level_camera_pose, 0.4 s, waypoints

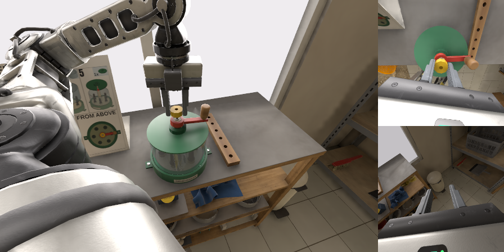R 564 187 -61, 24 57 78, 95 1 -30, 42. L -30 233 318, 0 100 0, 100 0 3, 30. Base. Head 46 42. Camera 426, 0 67 74, 100 0 0
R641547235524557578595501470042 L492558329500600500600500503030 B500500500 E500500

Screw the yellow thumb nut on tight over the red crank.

L492560329500600500590500457020 E499500
